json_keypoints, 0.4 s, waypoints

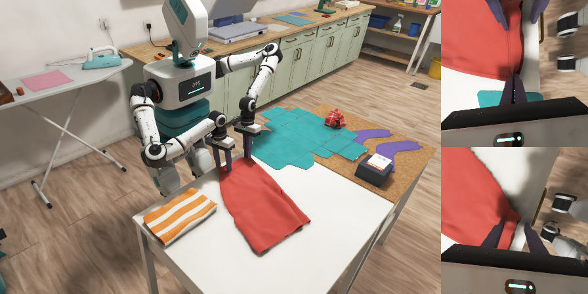R 397 -58 171, 14 6 -99, -99 -6 -15, 56. L 426 82 184, 18 -8 -98, -98 -1 -18, 3. Base. Camera 1136 -898 1099, -55 60 -59, 72 69 3
{"right": {"points": [379.6, -66.0, 289.2, 434.3, -55.9, 176.3, 359.1, -60.8, 165.1]}, "left": {"points": [403.8, 91.3, 301.2, 414.4, 81.5, 181.5, 437.1, 81.6, 185.7]}, "base": [0.0, 0.0, 0.000]}

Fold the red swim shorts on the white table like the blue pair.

{"right": {"points": [380.3, -65.7, 286.2, 434.9, -55.3, 173.2, 359.6, -60.5, 162.1]}, "left": {"points": [403.9, 91.4, 301.2, 415.8, 81.6, 181.8, 435.5, 81.7, 185.4]}, "base": [-0.2, 0.0, 0.000]}
